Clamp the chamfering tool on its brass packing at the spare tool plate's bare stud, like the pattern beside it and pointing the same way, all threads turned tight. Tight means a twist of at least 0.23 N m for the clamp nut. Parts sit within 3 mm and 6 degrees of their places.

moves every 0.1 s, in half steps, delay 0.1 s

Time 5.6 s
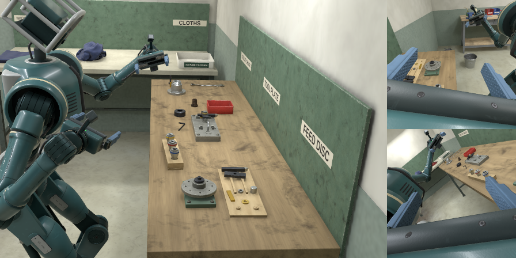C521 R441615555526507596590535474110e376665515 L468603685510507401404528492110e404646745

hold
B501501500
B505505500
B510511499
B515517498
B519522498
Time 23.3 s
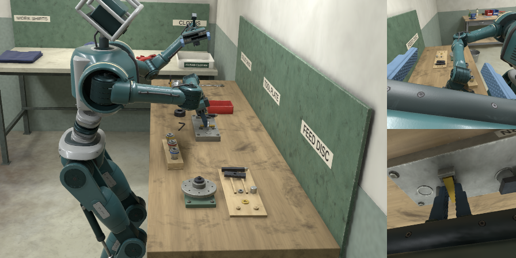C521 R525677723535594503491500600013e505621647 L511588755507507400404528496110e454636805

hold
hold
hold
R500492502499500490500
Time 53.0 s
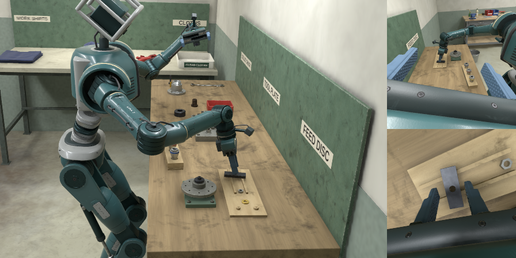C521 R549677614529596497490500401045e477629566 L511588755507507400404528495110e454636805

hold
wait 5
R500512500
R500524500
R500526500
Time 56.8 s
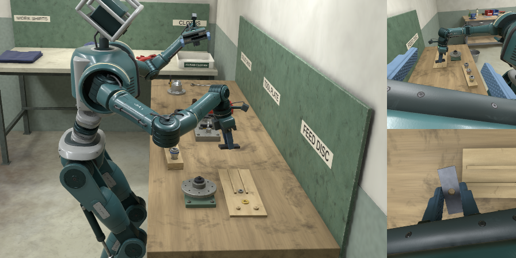C521 R544664640524597507531499405028e488626575 L511588755507507400404528496110e454636805

R483488576500462502500
R485490577502464502500
R485492577500464502500
R485492577500462502500
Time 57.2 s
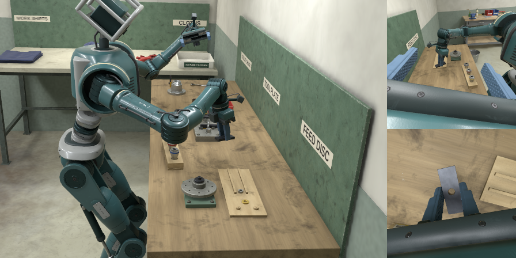C521 R541662656520597512555500417028e494626583 L511588755507507400404528496110e454636805

R483492576500464502500
R483494576502464502500
R483496576502464500500
R483498576502462500500
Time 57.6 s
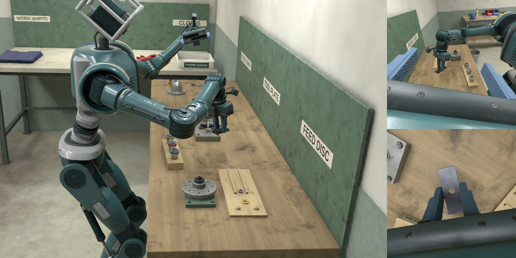C521 R537661671514598517575500434028e500626594 L511588755507507400404528496110e454636805

R483500576502462500500
R485502577504464501500
R485504577504464499500
R483506576504464499500
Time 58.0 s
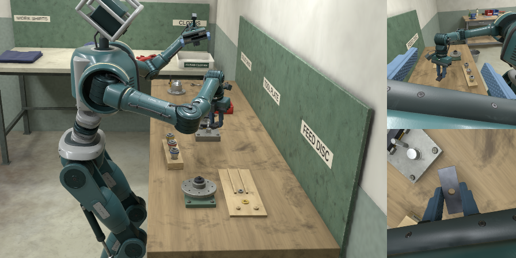C521 R534662687509597522590501457028e504626605 L511588755507507400404528496110e454636805

R483506574504464499500
R483506576504462499500
R485508575505462497500
R483508576505464497500
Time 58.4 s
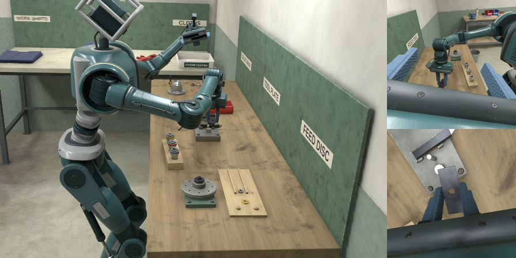C521 R530663703503596526598501483028e506627617 L511588755507507400404528496110e454636805

R484508572504466499500
R488510559504472499500
R492514541502480498500
R495510520502490500500
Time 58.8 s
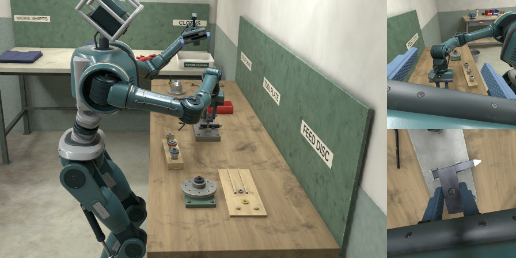C521 R527665717499596529600500505028e507627629 L511588755507507400404528496110e454636805

R497504506
hold
hold
R500504500
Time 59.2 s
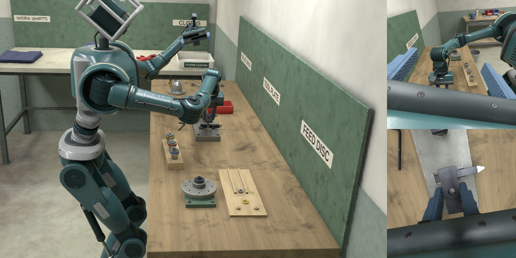C521 R527666718498595530600500508028e506627631 L511588755507507400404528496110e454636805

R498510500498498500500
R498514500
R500514500
R500522500
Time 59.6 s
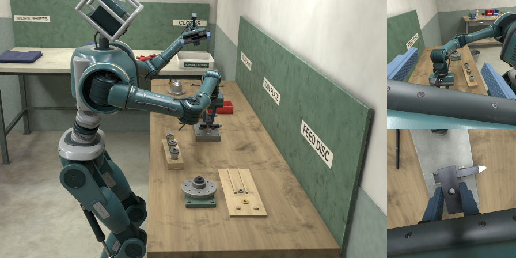C521 R527669718497596529600500509028e506628632 L511588755507507400404528495110e454636805

R500528498
R500526498
R500520500
R500510500
